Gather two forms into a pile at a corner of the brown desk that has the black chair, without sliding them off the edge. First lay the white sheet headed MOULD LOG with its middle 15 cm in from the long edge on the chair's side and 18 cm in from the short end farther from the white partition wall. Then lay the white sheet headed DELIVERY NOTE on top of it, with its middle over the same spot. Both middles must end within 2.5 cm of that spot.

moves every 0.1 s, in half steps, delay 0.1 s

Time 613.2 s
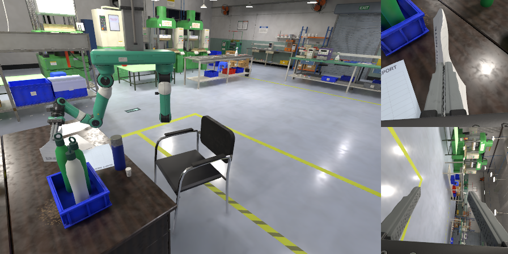C526 R445633718490522597511403523080e457650605 L302650504512564424401500485002e339646569

hold
hold
hold
hold
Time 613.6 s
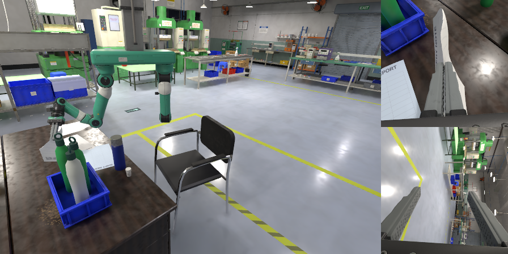C526 R445633718490522597511403523080e457650605 L302650504512564424401500485002e339646569

hold
L473498514500512500500
L445496531500526500500
L419494549500538500500
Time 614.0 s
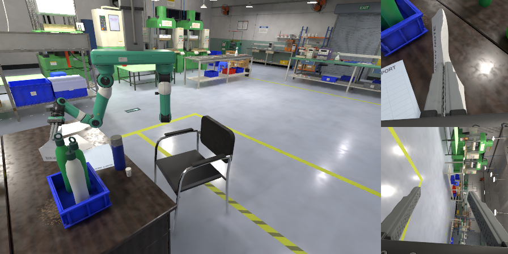C526 R445633718490522597511403523080e457650605 L298650506507564424400500491002e338646569

L411492561500544500500
L407492569500546500500
L409492575500548500500
L411494581501548502500
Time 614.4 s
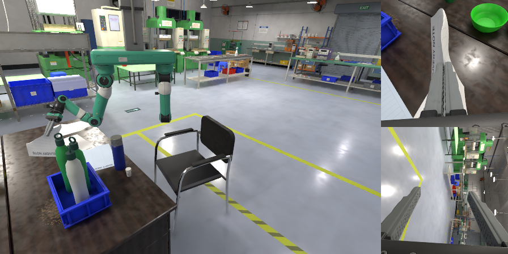C526 R445633718490522597511403523080e457650605 L282649517487564424402501518002e336645573

L415494586501548502500
L420494592501548502500
L424492597500548500500
L429492603500548500500
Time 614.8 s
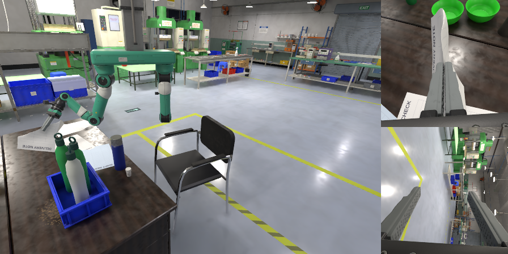C526 R445633718490522597511403523080e457650605 L268648533466564431411500545002e335645577

L432492608500546500500
L438492611500546500500
L443494615503548500500
L451494618503548500500
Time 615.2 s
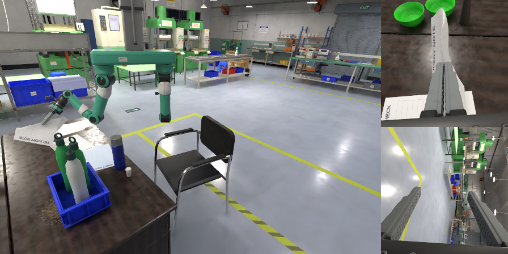C526 R445633718490522597511403523080e457650605 L256646552448564443426501568002e334644582

L457494622501548502500
L463492627500548500500
L467492629500548500500
L474492631500548500500
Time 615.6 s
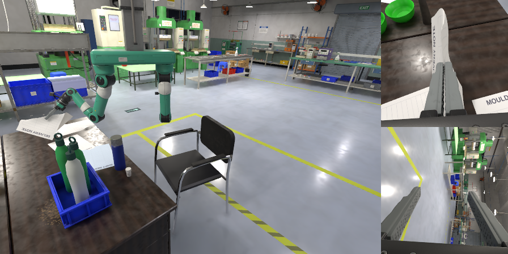C526 R445633718490522597511403523080e457650605 L249645574434564460449501586002e334644586

L479494634501548502500
L489494637500548500500
L496494639502548499500
L504492640502548499500
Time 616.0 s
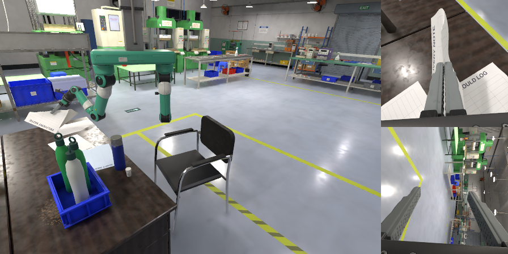C526 R445633718490522597511403523080e457650605 L247644598426564480475501597002e334643591

L510492641502548499500
L519494639501548502500
L525502637501546502500
L529526626500542500500
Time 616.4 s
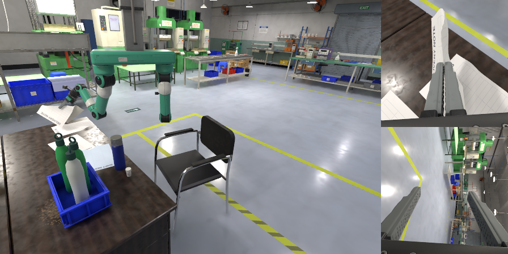C526 R445633718490522597511403523080e457650605 L249643622423564502503501600002e335642596

L528556608502536499500
L521586571502526499500
L513602536
L505602509
